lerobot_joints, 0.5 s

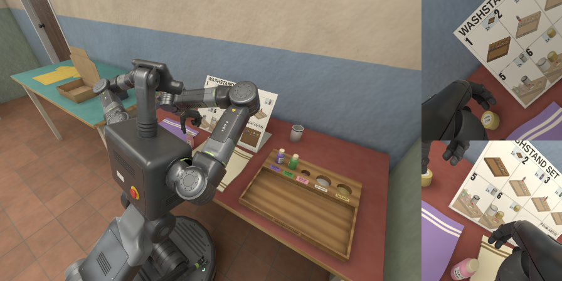R joints 129 -6 -88 114 82 -96 119, 337 122 128, 0 0 -100, 100 0 0, 65, tips 15 7 124, 24 87 125, 6 87 125, -10 40 66, -21 39 60. L joints 121 78 -79 132 83 -88 54, 417 297 168, 0 0 -100, -100 0 0, 57, tips 15 -11 124, 24 -83 125, 6 -83 126, -10 -40 66, -22 -39 59. Torso joints 158. Base. Camera -164 -513 707, 55 54 -64, 69 -72 -2
{"right_j1.pos": 129.0, "right_j2.pos": -5.5, "right_j3.pos": -88.0, "right_j4.pos": 114.2, "right_j5.pos": 82.1, "right_j6.pos": -96.3, "right_j7.pos": 119.3, "right_grip.pos": 67, "right_thumb_x.pos": 15.1, "right_thumb_y.pos": 7.2, "right_thumb_z.pos": 124.4, "right_index_x.pos": 23.6, "right_index_y.pos": 87.0, "right_index_z.pos": 125.5, "right_middle_x.pos": 5.9, "right_middle_y.pos": 87.0, "right_middle_z.pos": 125.3, "right_ring_x.pos": -10.0, "right_ring_y.pos": 40.4, "right_ring_z.pos": 65.9, "right_little_x.pos": -21.2, "right_little_y.pos": 39.1, "right_little_z.pos": 59.8, "left_j1.pos": 121.5, "left_j2.pos": 77.7, "left_j3.pos": -79.5, "left_j4.pos": 131.9, "left_j5.pos": 83.1, "left_j6.pos": -88.0, "left_j7.pos": 53.9, "left_grip.pos": 59, "left_thumb_x.pos": 14.9, "left_thumb_y.pos": -11.1, "left_thumb_z.pos": 124.3, "left_index_x.pos": 23.8, "left_index_y.pos": -82.6, "left_index_z.pos": 125.1, "left_middle_x.pos": 6.3, "left_middle_y.pos": -82.8, "left_middle_z.pos": 125.6, "left_ring_x.pos": -9.8, "left_ring_y.pos": -40.0, "left_ring_z.pos": 66.0, "left_little_x.pos": -21.7, "left_little_y.pos": -38.9, "left_little_z.pos": 59.4, "t1.pos": 158.3, "forward.pos": 0.0, "left.pos": 0.0, "turn_left.pos": 0.0}

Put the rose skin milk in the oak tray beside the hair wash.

{"right_j1.pos": 129.0, "right_j2.pos": -5.9, "right_j3.pos": -87.9, "right_j4.pos": 113.9, "right_j5.pos": 82.1, "right_j6.pos": -96.4, "right_j7.pos": 119.3, "right_grip.pos": 68, "right_thumb_x.pos": 15.2, "right_thumb_y.pos": 7.1, "right_thumb_z.pos": 124.3, "right_index_x.pos": 23.7, "right_index_y.pos": 86.5, "right_index_z.pos": 125.5, "right_middle_x.pos": 6.0, "right_middle_y.pos": 87.5, "right_middle_z.pos": 125.3, "right_ring_x.pos": -10.1, "right_ring_y.pos": 40.1, "right_ring_z.pos": 66.1, "right_little_x.pos": -20.4, "right_little_y.pos": 38.7, "right_little_z.pos": 59.9, "left_j1.pos": 121.5, "left_j2.pos": 78.1, "left_j3.pos": -79.4, "left_j4.pos": 132.0, "left_j5.pos": 83.2, "left_j6.pos": -87.9, "left_j7.pos": 53.6, "left_grip.pos": 59, "left_thumb_x.pos": 15.0, "left_thumb_y.pos": -10.8, "left_thumb_z.pos": 124.3, "left_index_x.pos": 23.8, "left_index_y.pos": -82.8, "left_index_z.pos": 125.1, "left_middle_x.pos": 6.2, "left_middle_y.pos": -82.4, "left_middle_z.pos": 125.6, "left_ring_x.pos": -9.9, "left_ring_y.pos": -40.1, "left_ring_z.pos": 65.4, "left_little_x.pos": -21.1, "left_little_y.pos": -39.6, "left_little_z.pos": 58.6, "t1.pos": 158.2, "forward.pos": -5.6, "left.pos": 11.5, "turn_left.pos": -0.4}
